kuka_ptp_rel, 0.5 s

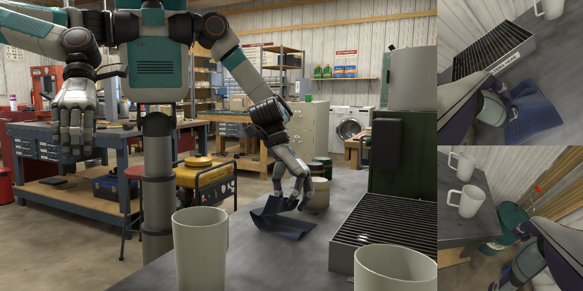R joints 91 49 -109 115 -137 63 -97, 517 -153 222, 0 0 -100, 100 0 0, 93, tips 15 -10 122, 21 103 119, 4 105 123, -13 105 119, -28 101 98. L joints 11 37 -25 104 15 -82 76, 471 278 61, -3 -22 -98, -71 -68 17, 14, tips 17 -44 120, 22 -59 120, 4 -86 123, -13 -87 119, -28 -88 105. Torso joints 603. Camera 1222 -47 331, -96 21 -16, 21 98 -1

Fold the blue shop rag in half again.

L: PTP_REL {A1 3.52, A2 -1.14, A3 0.38, A4 -10.83, A5 3.57, A6 5.67, A7 -5.12}
L: GRIP(0.0)
